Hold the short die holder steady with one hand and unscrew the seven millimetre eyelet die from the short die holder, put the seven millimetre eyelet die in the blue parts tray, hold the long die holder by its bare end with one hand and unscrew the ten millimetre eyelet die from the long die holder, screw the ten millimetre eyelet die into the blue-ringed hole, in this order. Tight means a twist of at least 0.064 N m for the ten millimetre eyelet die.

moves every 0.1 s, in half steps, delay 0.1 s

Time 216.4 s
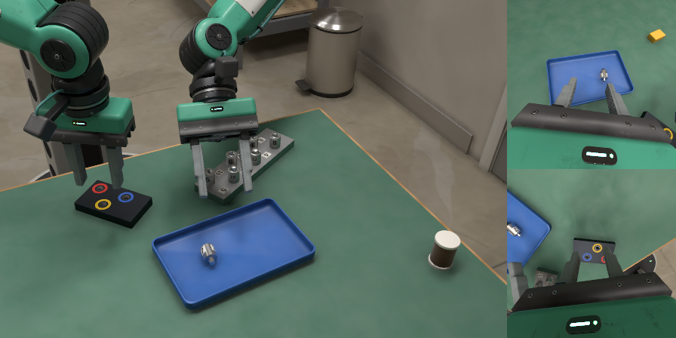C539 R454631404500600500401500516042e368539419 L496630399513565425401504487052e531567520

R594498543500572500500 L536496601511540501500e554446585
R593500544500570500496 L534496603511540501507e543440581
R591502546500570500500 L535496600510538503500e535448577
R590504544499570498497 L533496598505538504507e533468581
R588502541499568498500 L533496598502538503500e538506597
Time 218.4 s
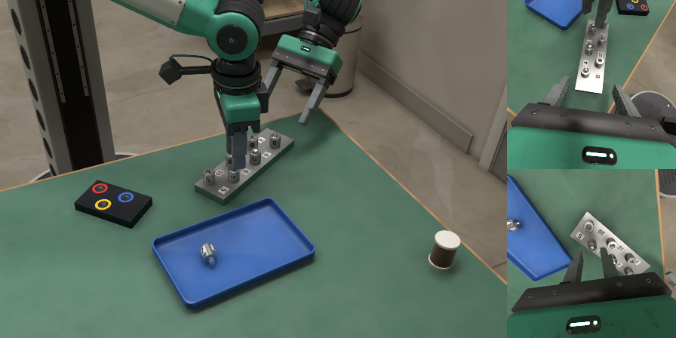C539 R498636423500600500477500597031e412545436 L517635454458571443419500559078e555567573

hold
R496504501500504500500 L494510499
R495510504500510500500 L492524496500500500497
R495514504500512500500 L492534493
R495512504500510500500 L494536495
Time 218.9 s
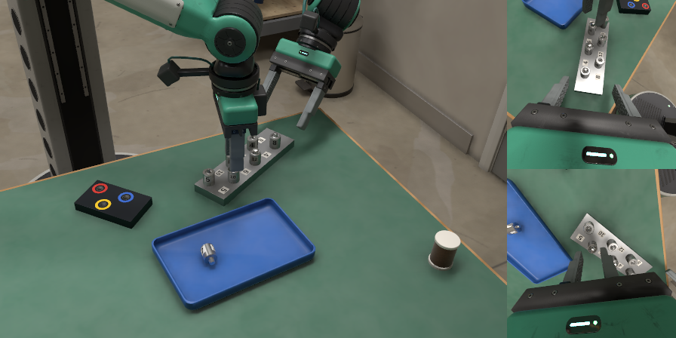C539 R498637423500600500481500598031e412546436 L516638453458571443419500559075e555570571

R497506502500506500500 L494534495
L494528495
L495516496
L496508501
R496498501
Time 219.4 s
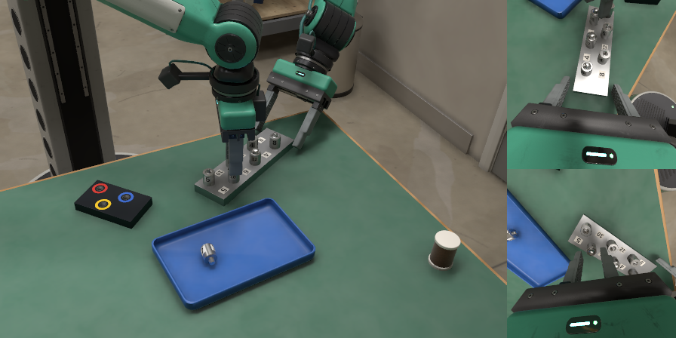C539 R498639424500600500485500599031e412546437 L515646451458571443419500559075e554574569

hold
L497496500
L497496500500502500460
L497498500500502500460
L497498500500500500460
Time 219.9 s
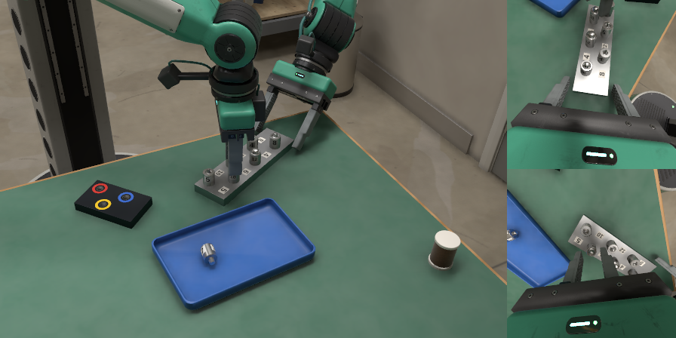C539 R498639424500600500485500599031e412546436 L515646451458571443420500560067e554574569

L497498500500500500490
L497498500500500500490
L497498500500500500490
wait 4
R497506500
R497514500499500498497
R497520500
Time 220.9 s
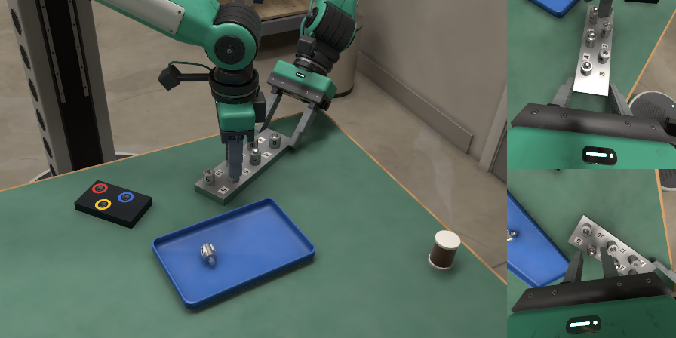C539 R498640424500600500485500599031e412547436 L515646451458571443420500560060e554574569

R497520500500502500500
R497520500
R498516501
R497508502
R496502501
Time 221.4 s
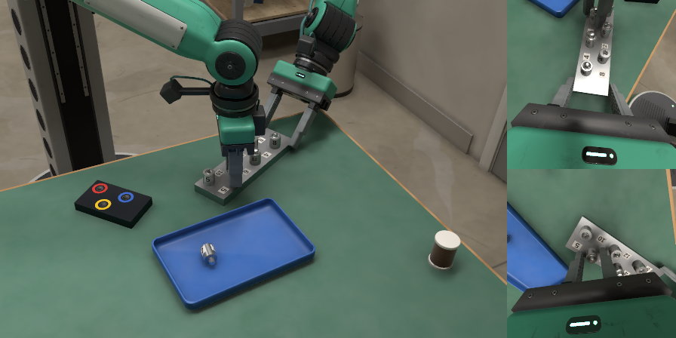C539 R498645424500600500486500599028e413550437 L515646451458571443420500560060e554574569

hold
R497498500500500500472
hold
hold
hold
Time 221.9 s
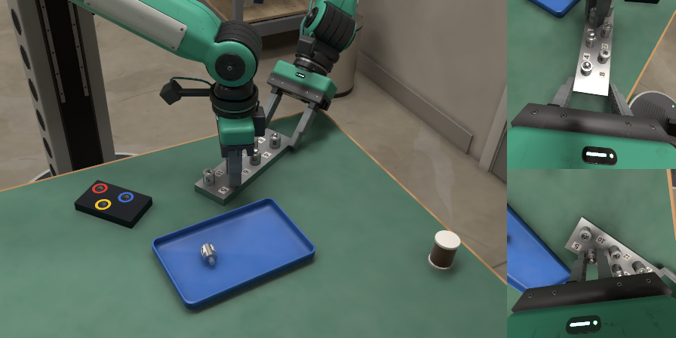C539 R498645424500600500486500599018e413551437 L515646451458571443420500560060e554574569

R497498500499492498500
R497498500499454498500
R497498500500412500500
R497498500500390500500
R497498500500386500500 L496498501500500500500
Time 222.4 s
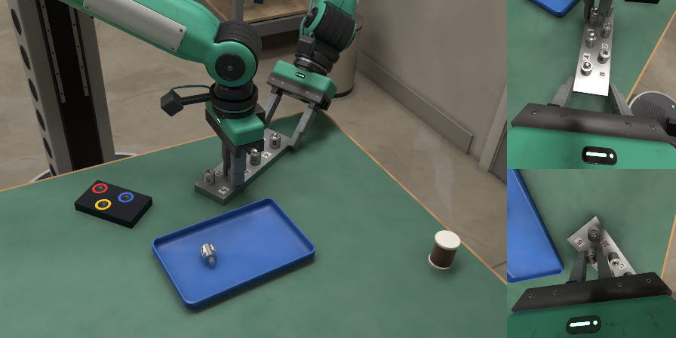C539 R498645424500600500446500584018e412552436 L515646451458571443420500559060e554574569

R496498501500386500500
R496498501500386500500
R496498501500386500500
R496498501499386498500e503516498
R496498501499386498500
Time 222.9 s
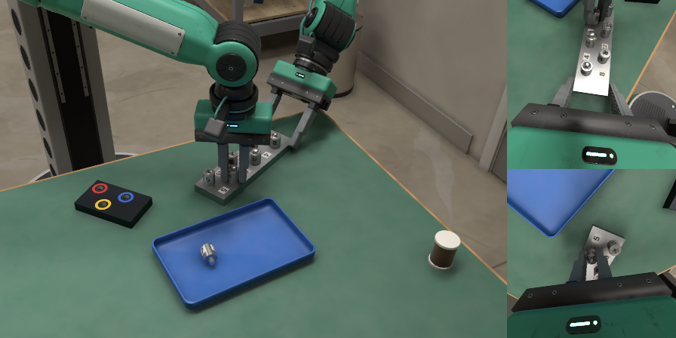C539 R498645424500600500401500485018e410557433 L515646451458571443420500559060e554574569

R496498501500386500500
R496498501500386500500
R496498501499386498500
R496498501499388498500
R497498500499388498500
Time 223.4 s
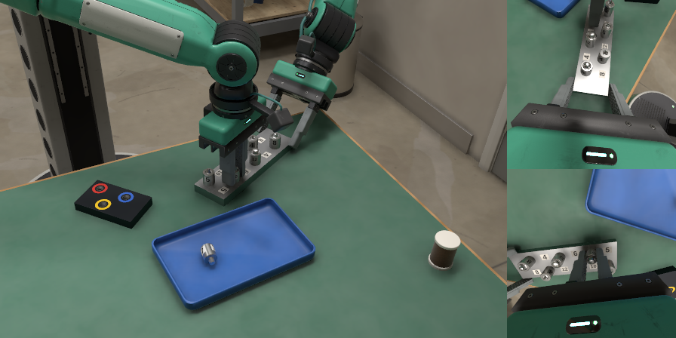C539 R498645424500600500464500407018e408560432 L515646451458571443420500560060e554574569

R497498500500386500500
R497498500500386500500e505512504
R497498500499386498500
R496498501499386498500
R496498501500386500500
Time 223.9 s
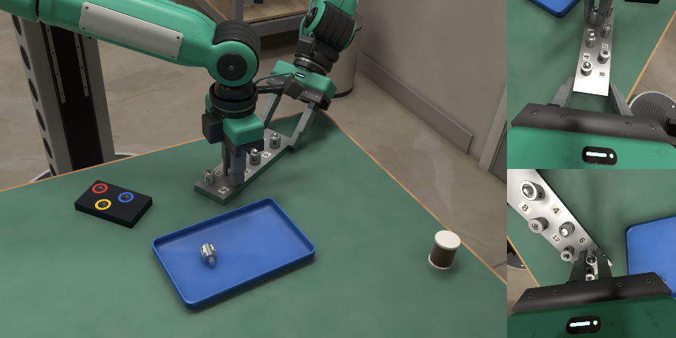C539 R498645424500600500554500416018e408562432 L515646451458571443420500559060e554574569

R496498501500386500500
R497498500500386500500
R497498500500386500500
R497498500499388498500e506504501
R497498500499386498500
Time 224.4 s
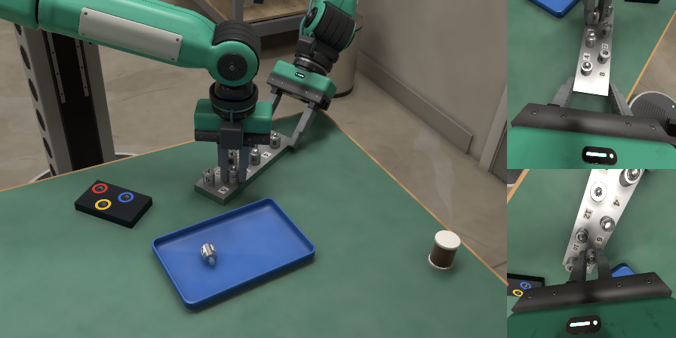C539 R498645424500600500599500515018e407565431 L515646451458571443420500559060e554574569

R497498500500386500500
R497498500500388500500
R497498500499394498500
R497498500500406500500
R497498500500444500500
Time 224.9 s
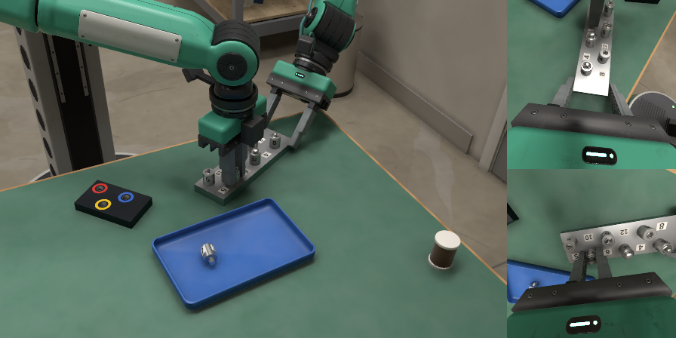C539 R498645424500600500542500591018e407567431 L515646451458571443419500559060e554574569

R497498500499480498500
hold
hold
R497498500500500500510
R497498500500500500509
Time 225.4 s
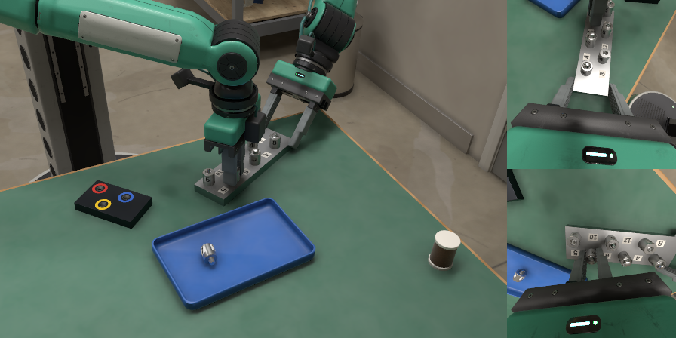C539 R498645424500600500534500594018e407567431 L515646451458571443419500559060e554574569

hold
hold
R496498501499508498500
R496498501499546498500
R496498501500588500500
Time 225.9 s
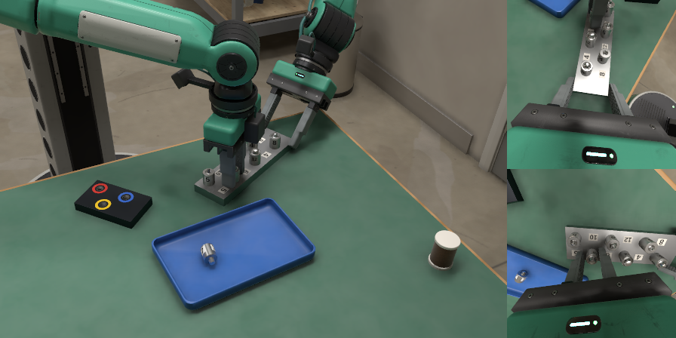C539 R498645423500600500546500589027e406567430 L515646451458571443420500559060e554574569

R498498501500610500500
R498498501500614500500e509494505
R497498502502614499500
R496496501502614499500
R497496500500614500500
